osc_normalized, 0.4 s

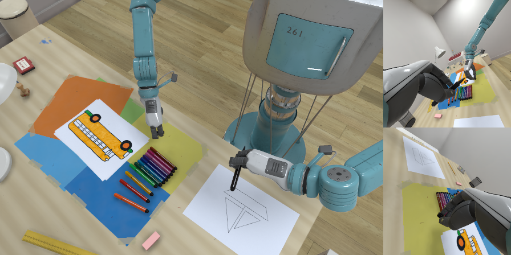R 436 -359 71, 1 3 -100, 89 46 2, 6, tips 15 36 124, 21 57 126, 5 57 125. L 533 -58 247, -19 -50 -84, -16 86 -48, 6, tips 15 -36 124, 21 -57 125, 4 -57 125. Camera 850 -40 875, -49 -23 -84, -40 92 -2

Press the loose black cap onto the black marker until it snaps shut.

[-0.056, 0.429, 0.359, 0.118, -0.017, 0.434, 1.00, 0.000, 0.000, 0.000, 0.000, 0.000, 0.000, 0.000, 0.000, 0.000, 0.000, 0.000, 0.000, 0.000, 0.000, 0.000, 1.00, 0.000, 0.000, 0.000, 0.000, 0.000, 0.000, 0.000, 0.000, 0.000]
